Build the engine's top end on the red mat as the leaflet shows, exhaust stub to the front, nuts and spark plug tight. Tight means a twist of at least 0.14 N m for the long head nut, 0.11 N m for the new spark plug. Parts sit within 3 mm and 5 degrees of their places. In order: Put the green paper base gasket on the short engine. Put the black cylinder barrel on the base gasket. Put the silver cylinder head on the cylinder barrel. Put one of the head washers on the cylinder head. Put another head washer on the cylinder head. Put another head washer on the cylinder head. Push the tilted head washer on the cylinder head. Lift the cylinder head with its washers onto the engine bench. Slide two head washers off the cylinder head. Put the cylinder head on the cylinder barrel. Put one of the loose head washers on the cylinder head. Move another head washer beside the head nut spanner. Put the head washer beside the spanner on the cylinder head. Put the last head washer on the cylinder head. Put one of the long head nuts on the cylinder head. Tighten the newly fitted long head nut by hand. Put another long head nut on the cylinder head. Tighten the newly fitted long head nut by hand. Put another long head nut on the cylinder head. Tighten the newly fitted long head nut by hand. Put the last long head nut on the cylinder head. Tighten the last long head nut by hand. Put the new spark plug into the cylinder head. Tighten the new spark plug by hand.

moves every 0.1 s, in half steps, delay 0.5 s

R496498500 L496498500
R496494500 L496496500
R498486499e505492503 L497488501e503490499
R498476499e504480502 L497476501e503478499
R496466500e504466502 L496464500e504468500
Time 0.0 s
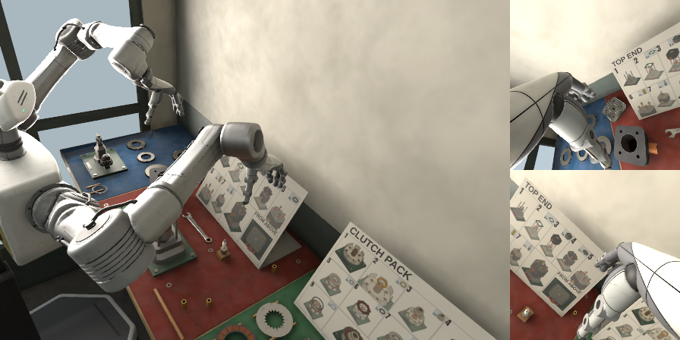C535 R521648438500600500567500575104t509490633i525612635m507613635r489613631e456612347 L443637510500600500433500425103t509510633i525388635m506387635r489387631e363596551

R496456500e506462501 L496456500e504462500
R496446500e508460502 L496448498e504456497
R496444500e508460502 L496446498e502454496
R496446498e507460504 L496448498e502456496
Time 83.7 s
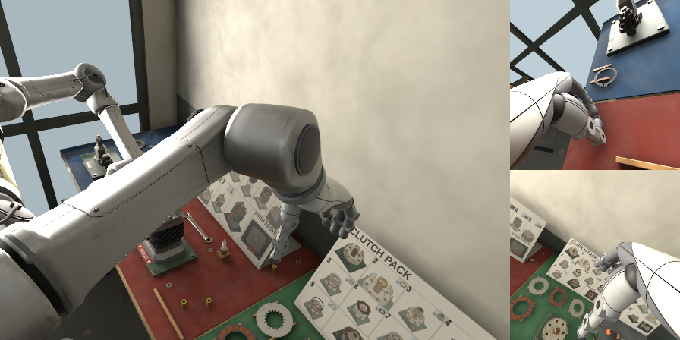C535 R532595345500600500581500559104t509490633i525612635m507613635r489613631e449560269 L390725494497600501592503460000t518462622i519437624m507453580r489457572e373624530

L498498499m500500497r500500497
L498492499m500500497r500500497
L497486501m500500497r500500497
L497482501
L497478501m500500497r500499497
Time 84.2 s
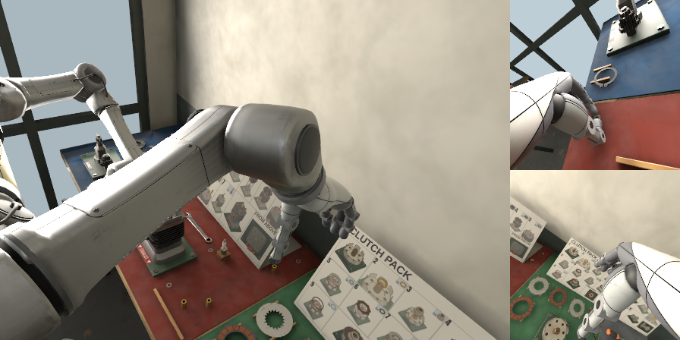C535 R532595345500600500581500559104t509490633i525612635m507613635r489613631e449560269 L390725494497600501592503460000t518461622i519437624m507453577r489457569e373624530

L497478501
L498480499
L498486499m500499499r500498499
hold
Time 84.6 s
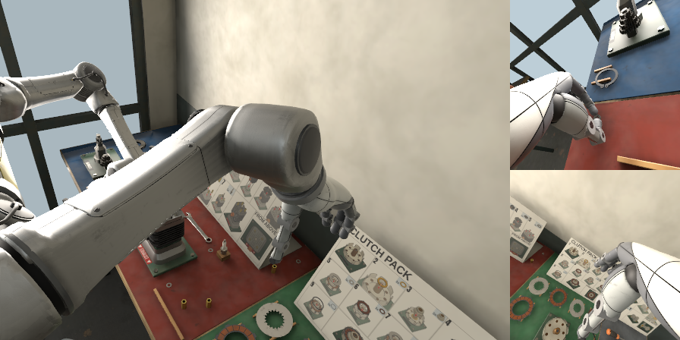C535 R532595345500600500581500559104t509490633i525612635m507613635r489613631e448560269 L390723494497600501592503460000t518461622i519437624m507453573r489457565e373623530

hold
hold
L507488490500502500500
L522472480
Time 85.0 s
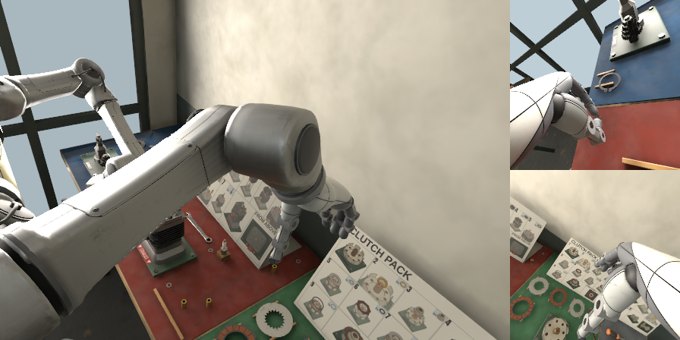C535 R532595345500600500581500559104t509490633i525612635m507613635r489613631e448560269 L390720494497600501592503460000t518461622i519437624m507453570r489456563e372620531

L537454468501504498500
L549442458500504500500
L554438452500506500500
L554438453e559470479
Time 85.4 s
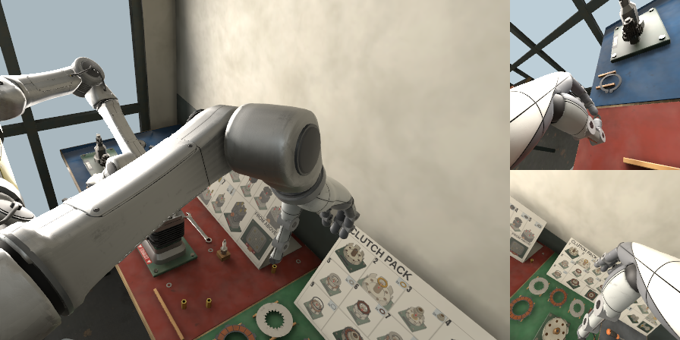C535 R532595345500600500581500559104t509490633i525612635m507613635r489613631e448560269 L390719494497600501592503460001t518461622i519437624m507452570r489454562e372620531

L553436455500504500500
L554436453500506500500
L554436453498506499500
Re506502501 L554438453498504499500e562446463
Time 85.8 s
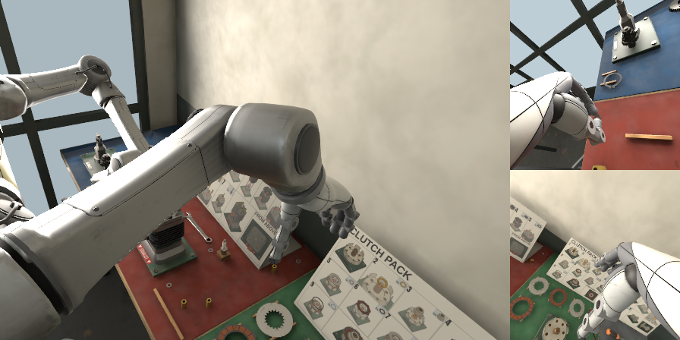C535 R532595345500600500581500559104t509490633i525612635m507613635r489613631e448560269 L400707485497600501590503457001t518461622i519437624m507452570r489454562e382616528

L554438453500504500500e566440455
L554436453500506500500e560444454
L554440452498506499500e555442450
L557448451498506499500e555448445
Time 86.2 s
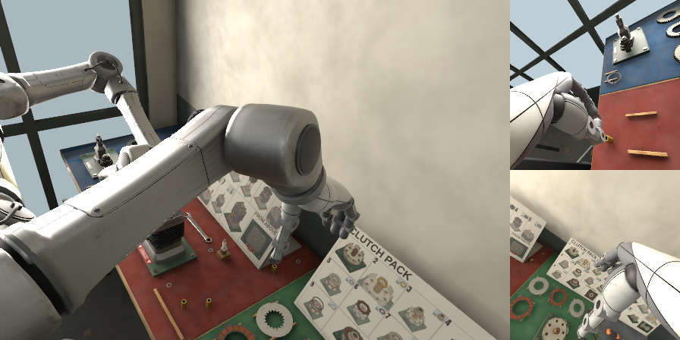C535 R532595345500600500581500559104t509490633i525612635m507613635r489613631e448560269 L410696476497600502589503454001t518461622i519437624m507452570r489454562e391611524

L562462446500506500500
L564480443500508500500e561484435
L555500450498508499500e555482434
L543510461499506497500e541490447
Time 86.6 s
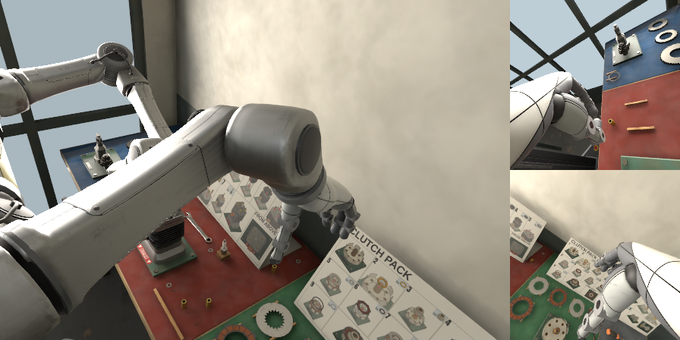C535 R532595345500600500581500559104t509490633i525612635m507613635r489613631e448559269 L424681465498600502587503450001t518461622i519437624m507452570r489454562e407597512

L525516479
L509514491499502497500
L500510500
hold
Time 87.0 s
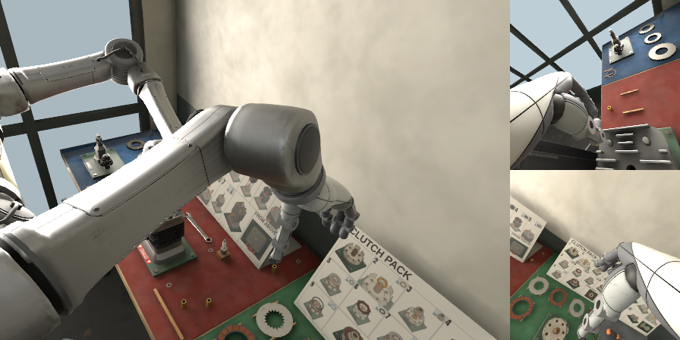C535 R532595345500600500581500559104t509490633i525612635m507613635r489613631e448559270 L437677454497600502584504446001t518461622i519437624m507452570r489454562e419591499

hold
hold
L496500500
L496504500
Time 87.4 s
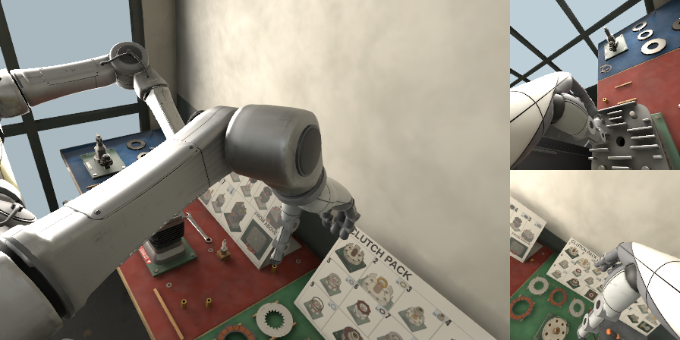C535 R532595345500600500581500559104t509490633i525612635m507613635r489613631e448560269 L441680451498600502583503445001t518461622i519437624m507452570r489454562e422592495

L497506501
L497508501
L497508501
L496506500
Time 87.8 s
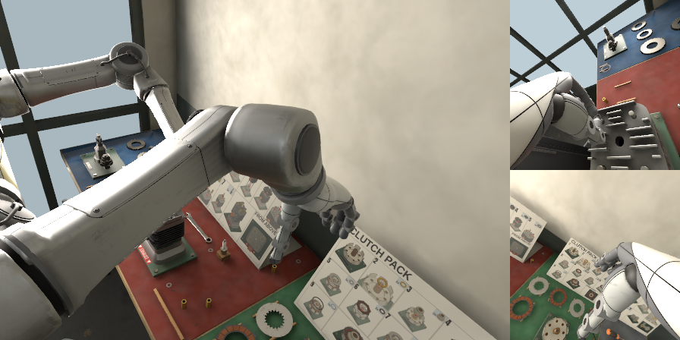C535 R532595345500600500581500559104t509490633i525612635m507613635r489613631e448560269 L441680451498600502583503445001t518461622i519437624m507452570r489454562e422592495

L496502500
hold
hold
Lt501497499i501504498
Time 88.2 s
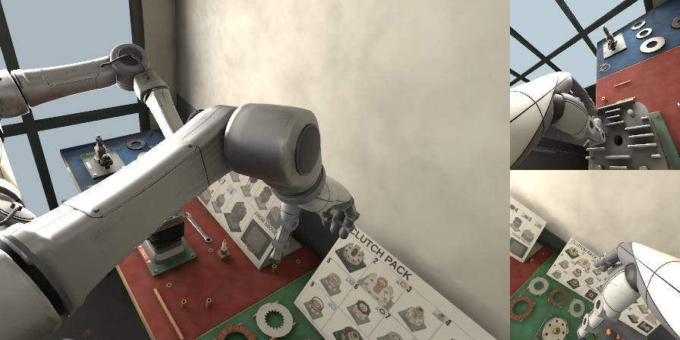C535 R532595345500600500581500559104t509490633i525612635m507613635r489613631e448560269 L441682451498600502583503445001t518461622i519437624m507452570r489454562e422594495

Lt500499500i500501500
Lt500501500i500499500
hold
Lt500502500i500498500
Lt499504500i499496500m500501504r500501504
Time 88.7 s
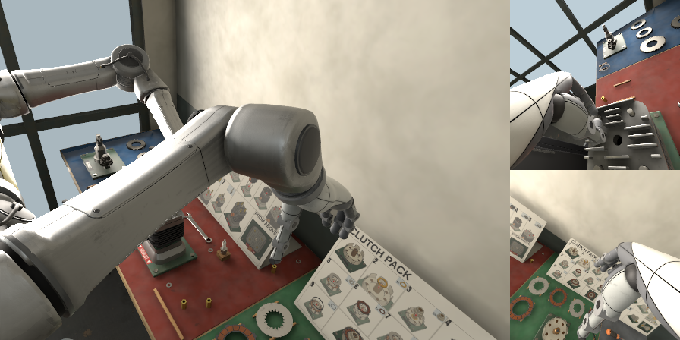C535 R532595345500600500581500559104t509490633i525612635m507613635r489613631e448560269 L441682451498600502583503445001t518461622i519437624m507452570r489454562e422594495

Lt499507500i499493500m500500506r500502506
Li499492500m500501508r500502507
L497500501t499504500i499493500m500500506r500501505
Lt500503500i499495500m500500504
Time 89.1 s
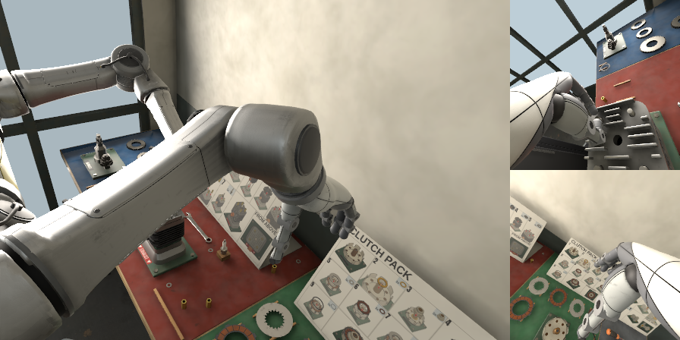C535 R532595345500600500581500559104t509490633i525612635m507613635r489613631e448560269 L441682451498600502583503445001t518462622i519436624m507452570r489454562e422594495

L497498501r500500502
L498488499i499497501m500500501
L502476492500504500500
L514468469500518500500t500499500i500501500
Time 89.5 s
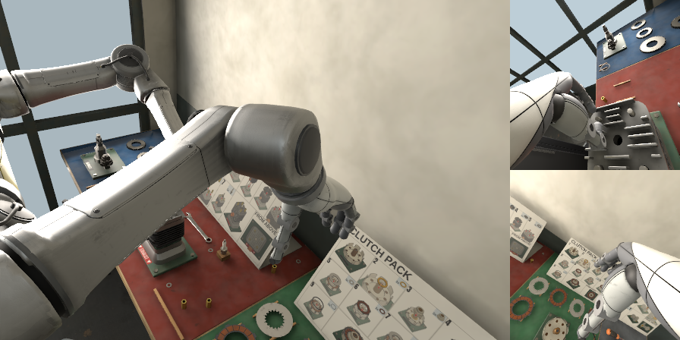C535 R532595345500600500581500559104t509490633i525612635m507613635r489613631e448560269 L441682451498600502583503445010t517468622i518429623m507453578r489456569e422594495

L530470443500532500500t500496499i500504499m500500498r500500498
L544480419500544500500t500500501i500503500m500500501r500501500e551470402
L553492408500550500500t500498500i500502500m500500501e553464381
L555496403501554498500t500502500r500500501
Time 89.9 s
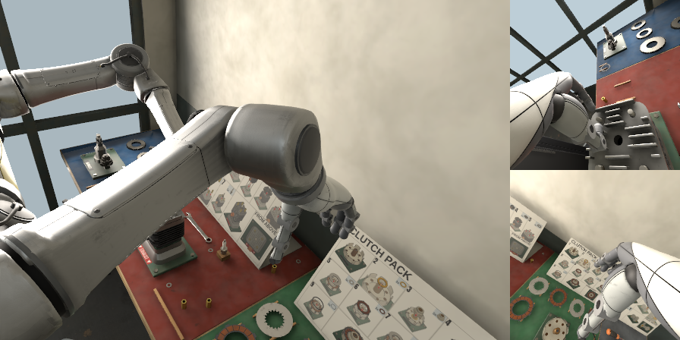C535 R532595346500600500581500559104t509490633i525612635m507613635r489613631e448560269 L441680451498600502583503444014t516470622i517426624m507453580r489456571e422592495

L554500404499556497500t500501500
L552516410499554497500
L546536420499552497500
L530566446499540497500e521568448
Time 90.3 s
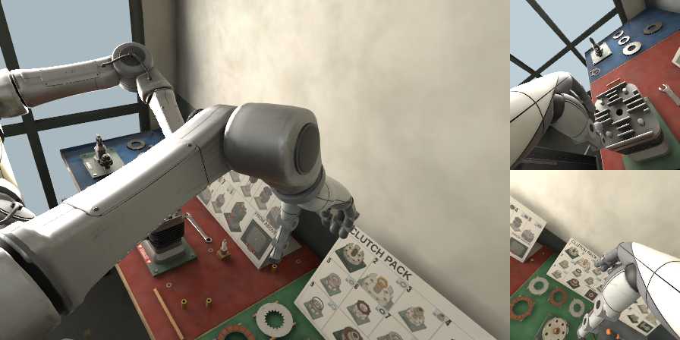C535 R532595345500600500581500559104t509490633i525612635m507613635r489613631e448560269 L450676436498600502564503423011t517468622i518428623m507453580r489457571e431587477

L514594473499528497500e515614485
L502610492499518497500e504636509
L497610501497512496500e495634513
L497596501499508497500e488620510
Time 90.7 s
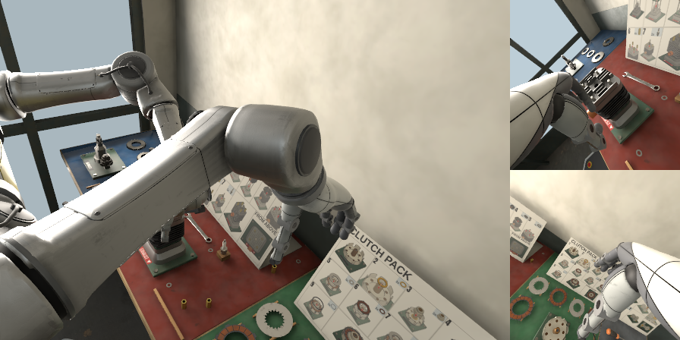C535 R532595345500600500581500559104t509490633i525612635m507613635r489613631e449560270 L460678419498600503534503406012t516469622i518429623m507453580r489456571e437586460

L495580502499506497500e487590502
L496558500499504497500e489562499
L497538501e492540498
L497518501501502498500e496520500
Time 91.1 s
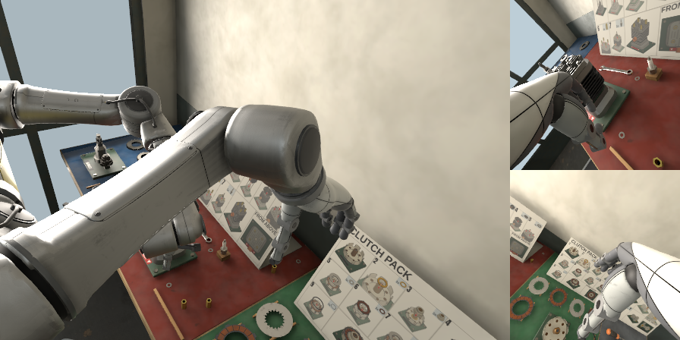C535 R532595345500600500581500559104t509490633i525612635m507613635r489613631e449560270 L464697413499600503516503401012t516469622i518429623m507453580r489456571e440606454

hold
hold
hold
L495510502e496516500
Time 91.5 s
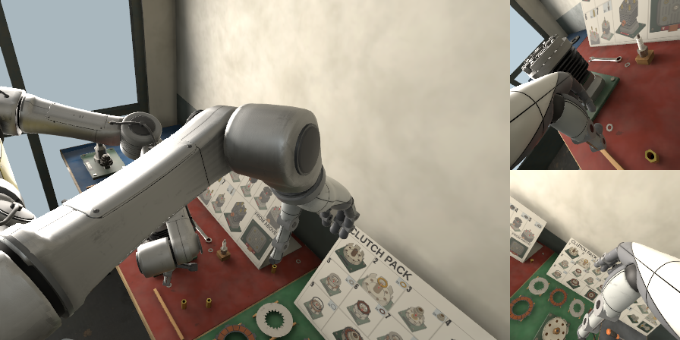C535 R532595345500600500581500559104t509490633i525612635m507613635r489613631e448560270 L464712413499600502512503401012t516469622i518429623m507453580r489456571e438625455

L495524502e491532500
L493536501e487546500
L495542502e485552499
L495538502e485546499
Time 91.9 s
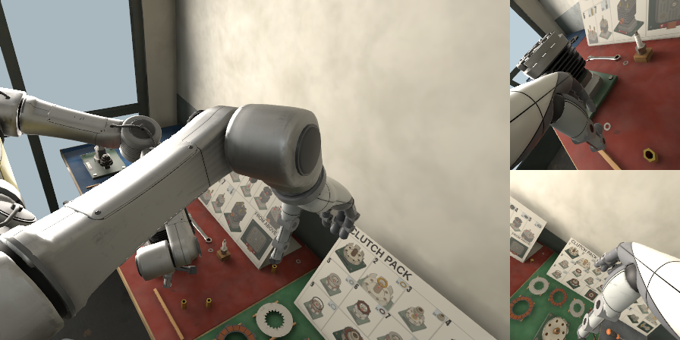C535 R532595345500600500581500559104t509490633i525612635m507613635r489613631e449560270 L464714413500600503511503401012t516469622i518429623m507453580r489456571e437627455

L496528500e488534498
L497516501
L497510501
hold
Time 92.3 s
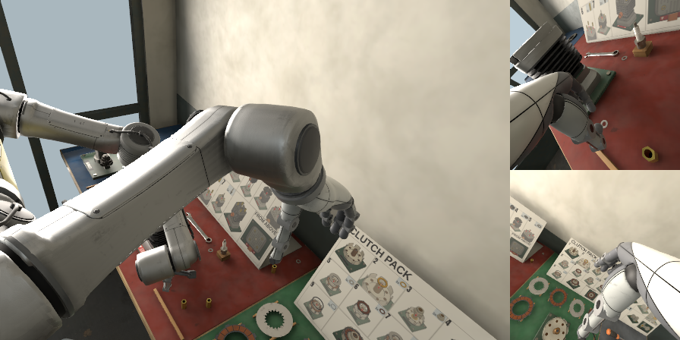C535 R532595345500600500581500559104t509490633i525612635m507613635r489613631e448560270 L463719413499600503511503401012t516469622i518429623m507453580r489456571e435633456

hold
Lt500499500i500501500
Lt501496500i501504500
hold
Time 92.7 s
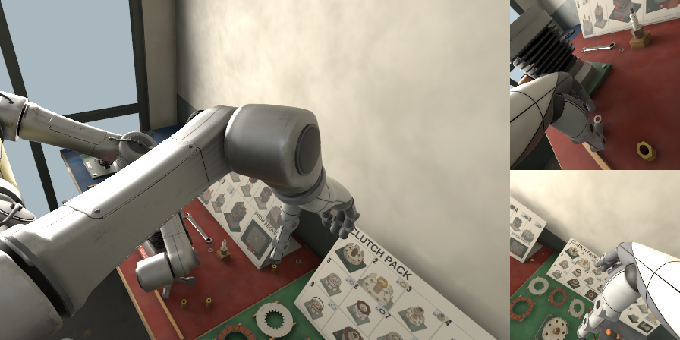C535 R532595345500600500581500559104t509490633i525612635m507613635r489613631e448560270 L463725413500600503511503401012t516469622i518429623m507453580r489456571e433640455

Lt501496500i501504500
Lt501496500i500504500
Lt501496500i500504500
Lt501496500i500504500
Lt500496500i500504500
Lt500496501i500504501
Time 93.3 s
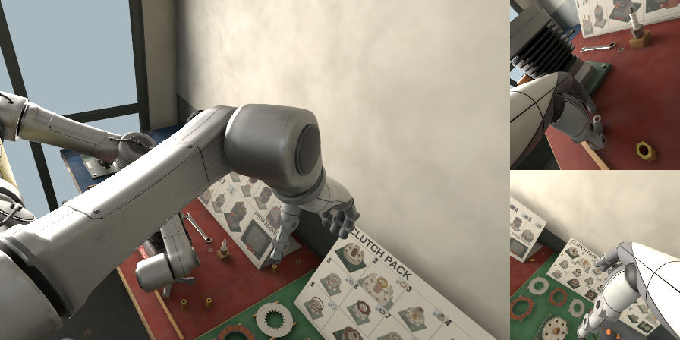C535 R532595345500600500581500559104t509490633i525612635m507613635r489613631e449560270 L463725413500600503511503401007t517466622i519432623m507453580r489456571e433640455

Lt500499500i500501500
Lt500497498i500503498m500500498r500500498
Lt500496497i501504497m500500496r500500497
Lt500494498i501506498r500500497
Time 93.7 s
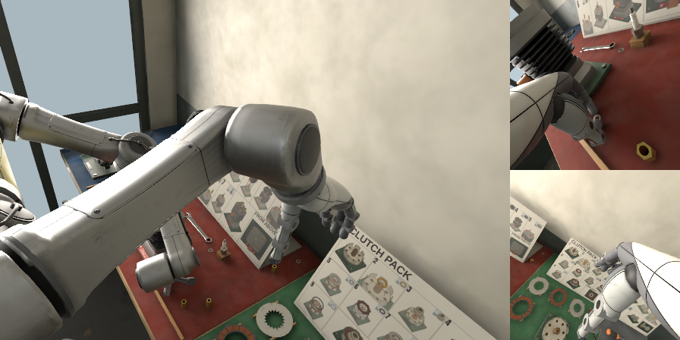C535 R532595345500600500581500559104t509490633i525612635m507613635r489613631e449560270 L463725413500600503511503401001t518462622i519436623m507453580r489456571e433640455

L497496501t501495499i501505499m500500497r500500497
L497492501t500496499i500504499m500500497r500500497
L497488501m500500497r500500497
L497484501t500497499m500500497r500499498
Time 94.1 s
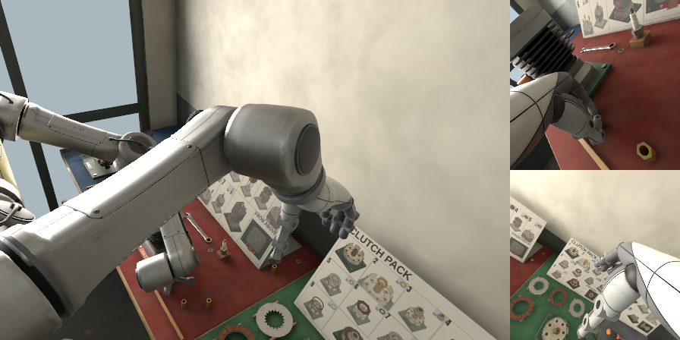C535 R532595345500600500581500559104t509490633i525612635m507613635r489613631e449560270 L463725413500600503511503401000t518461622i519436623m507453579r489456570e433640455

L497480501m500500499
L497476501
L498478499
L496482498
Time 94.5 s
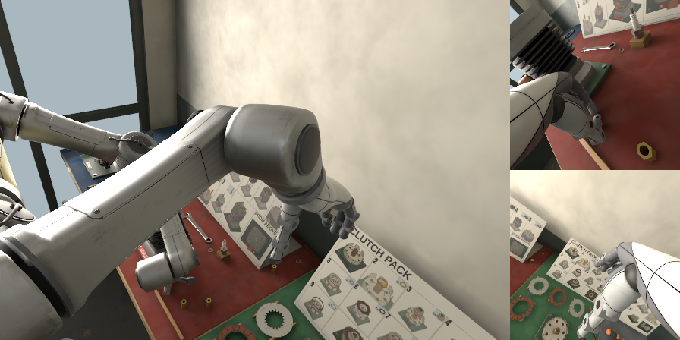C535 R532595345500600500581500559104t509490633i525612635m507613635r489613631e449560270 L463725413500600503511503401000t518461622i519436624m507453575r489456566e433640456

hold
hold
L497498501
hold
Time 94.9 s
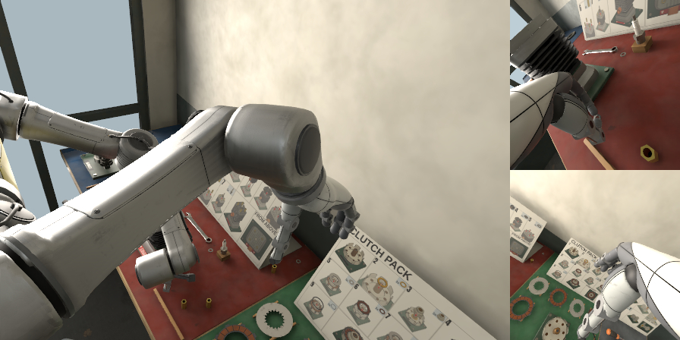C535 R532595345500600500581500559104t509490633i525612635m507613635r489613631e448560270 L463721414500600503511503401000t518461622i519436624m507453573r489455565e434637457

L497494501
L496478503
L495458506
L494434511
L491416513
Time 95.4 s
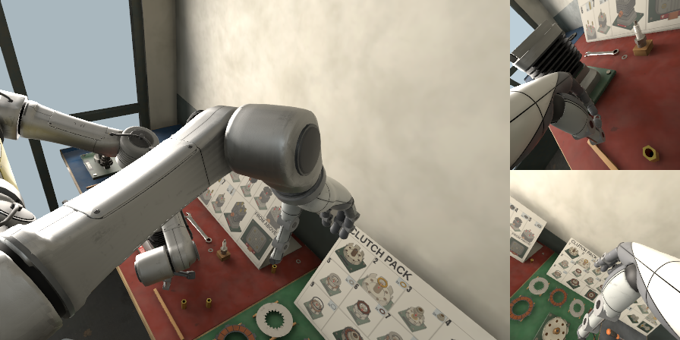C535 R532595345500600500581500559104t509490633i525612635m507613635r489613631e448560270 L463719413500600503511503401000t518461622i519436624m507453573r489455565e434637457

L491406513e516410517
L491404513e519380507
Re506502501 L491402513t500496499i501505498e514364498
L490404515t500495499m500500499r500500499e504366500
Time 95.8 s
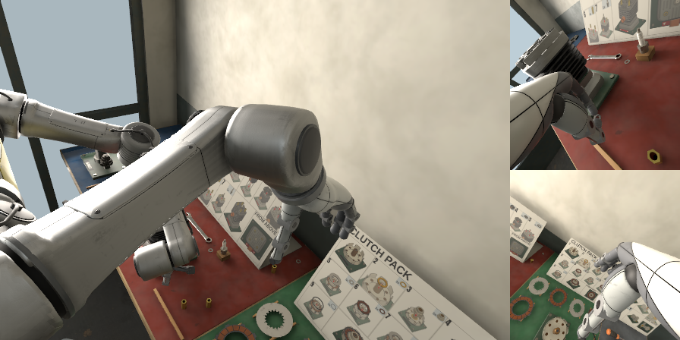C535 R532595345500600500581500559104t509490633i525612635m507613635r489613631e448560270 L462711414500600503511503401000t518461622i519436624m507453573r489455565e435632460

L484412526t500494498m500499498r500499498e495364502
L476424542t500494498i501506498e484382519
L466450561t500494498m500499498e475426548
L460476576t500494498i501506497r500500499e471464568
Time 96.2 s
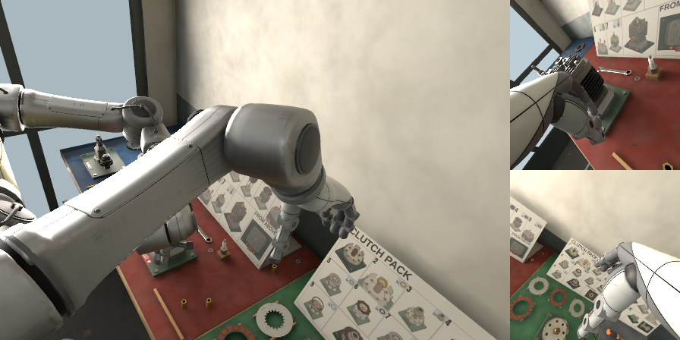C535 R532595345500600500581500559104t509490633i525612635m507613635r489613631e448560270 L461692417501600503511503401000t518461622i519437624m507453573r489455565e438610463

L463500571e476488560
L471512555
L482518531
L491516513t500495498i501505498
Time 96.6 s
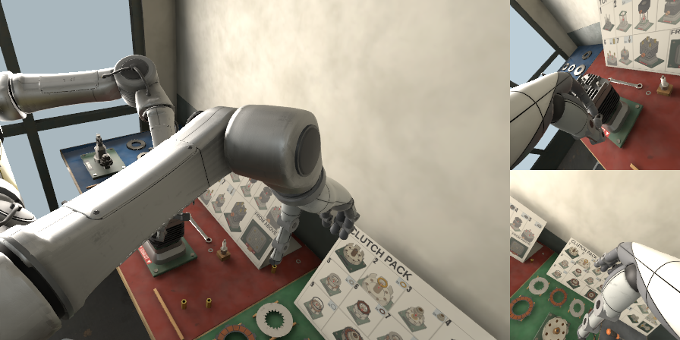C535 R532595345500600500581500559104t509490633i525612635m507613635r489613631e448560270 L457677425501600503511503401000t518460623i519437624m507452571r489454563e435587467

Lt500496498i501504498m500501501r500500501
Lt500496498m500501502r500500502
Lt500496499
Lt500496499m500500502r500501502
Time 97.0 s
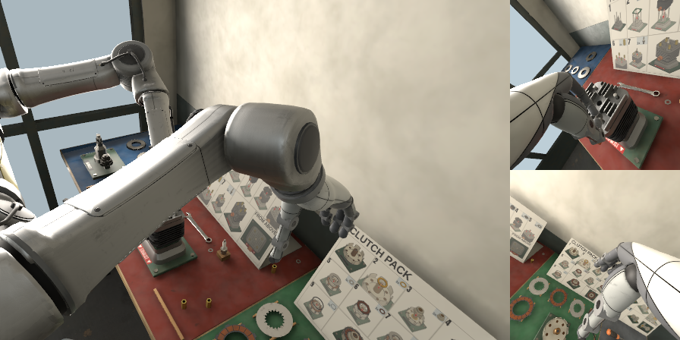C535 R532595346500600500581500559104t509490633i525612635m507613635r489613631e449560270 L451678436500600502511502401000t518460623i519437624m507452570r489455562e431585476

hold
hold
L496502500
L496504500
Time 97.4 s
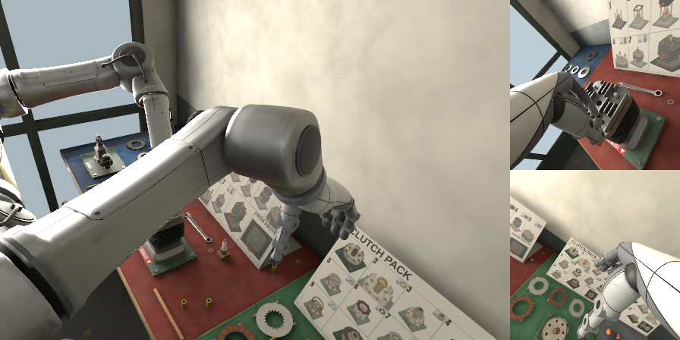C535 R532595345500600500581500559104t509490633i525612635m507613635r489613631e448560269 L451680437500600503511503401000t518460623i519437624m507453572r489455564e431586477

L497506501
L497506501
L497508501
L496506500
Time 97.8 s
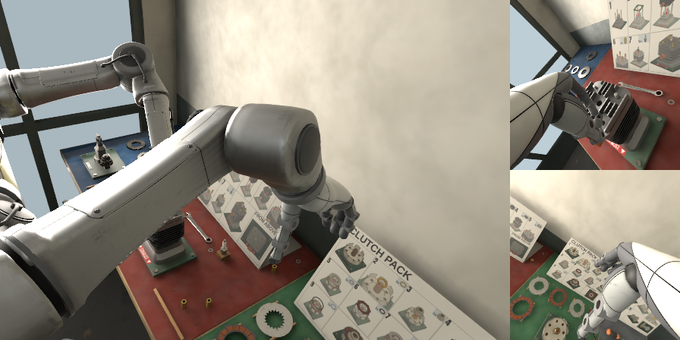C535 R532595345500600500581500559104t509490633i525612635m507613635r489613631e448560269 L451680437500600503511503401000t518460623i519437624m507453573r489456565e431587477

hold
L497502501
hold
Lt500496499
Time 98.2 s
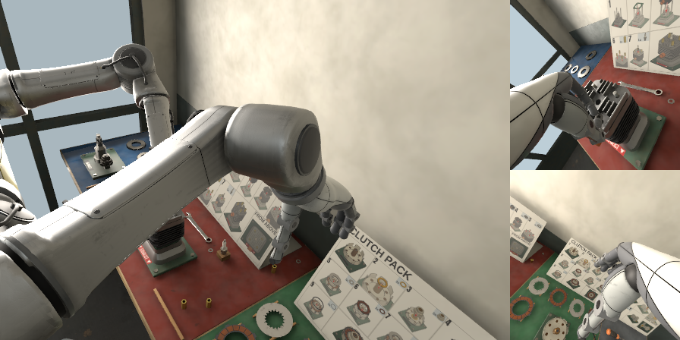C535 R532595345500600500581500559104t509490633i525612635m507613635r489613631e448560269 L451681437500600503511503401000t518460623i519437624m507453573r489456565e431587477

L497498501
Lm500500499r500499499
hold
hold
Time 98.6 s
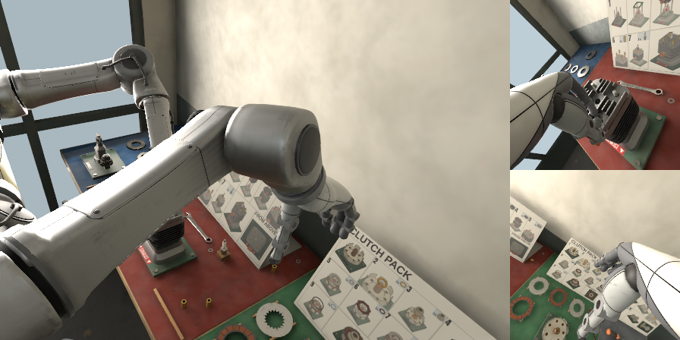C535 R532595345500600500581500559104t509490633i525612635m507613635r489613631e448560269 L451682437500600503511503401000t518460622i519437624m507452573r489456565e431588477

hold
Lt500498499i500502499
Lt500501500i500499500
hold
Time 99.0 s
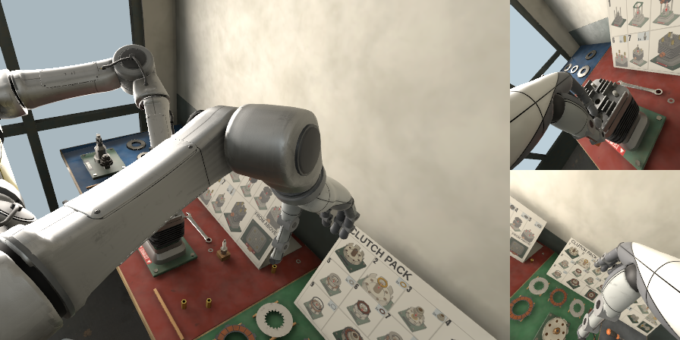C535 R532595345500600500581500559104t509490633i525612635m507613635r489613631e449560270 L451682437500600503511503401000t518460623i519437624m507452572r489455564e431588477

hold
Lt499504500i499497500m500500502r500501502
Lt499507500i499494500m500500505r500501504
Lt499508500i499492500m499500506r500501505
Li499495500m499500505r500501505
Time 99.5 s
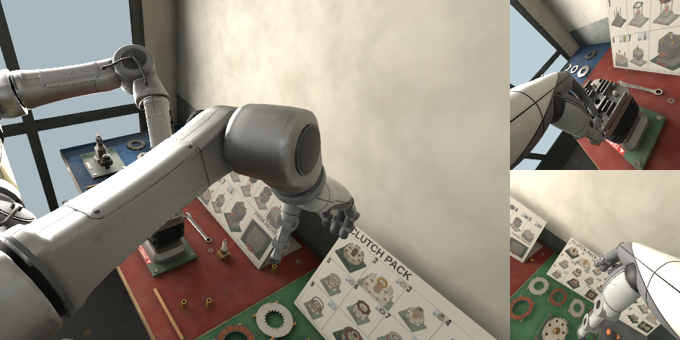C535 R532595345500600500581500559104t509490633i525612635m507613635r489613631e448560269 L451682437500600503511503401000t518461623i519437624m507453572r489455564e431588477

Lt499504500
Lm500500502
L497492501t500502500r500500501
L497480501t500502500
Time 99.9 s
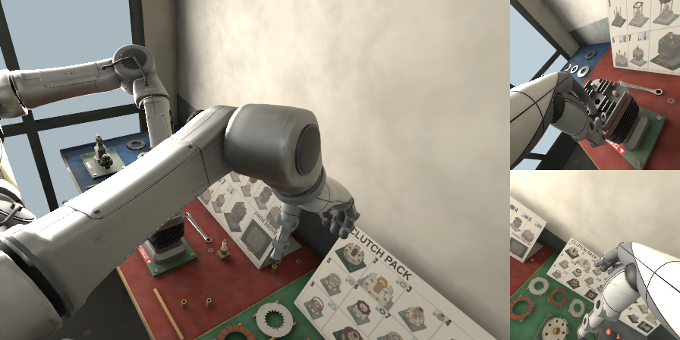C535 R532595345500600500581500559104t509490633i525612635m507613635r489613631e448560269 L451682437500600503511503401006t517465623i518432624m507453575r489456567e431588477

L496458500t500501500
L496438500t500499500
L496432500e485442499
L497438501e485434490
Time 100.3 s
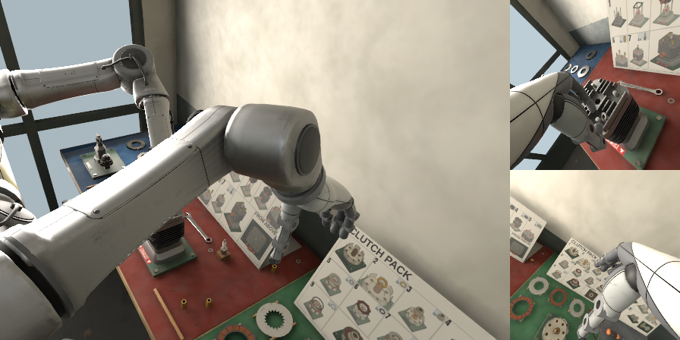C535 R532595345500600500581500559104t509490633i525612635m507613635r489613631e449560270 L451681437500600503511503401013t516470622i518429624m507453579r489457571e431587477

L497460501e489452490
Le496480495
hold
L497498501
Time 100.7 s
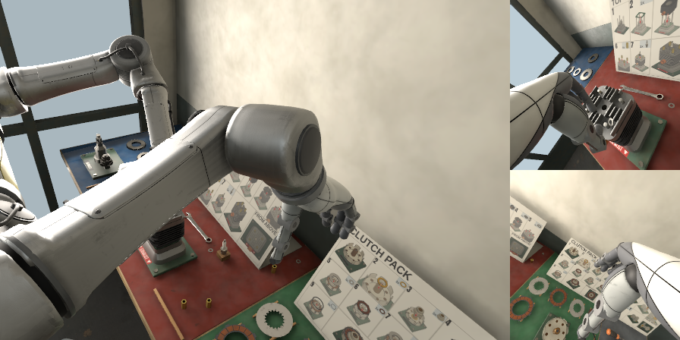C535 R532595345500600500581500559104t509490633i525612635m507613635r489613631e448560270 L451672437500600503511503401013t516470622i518428624m507453580r489456571e430582478

L496498503
L487494516
L478492538498500499500
L462486568
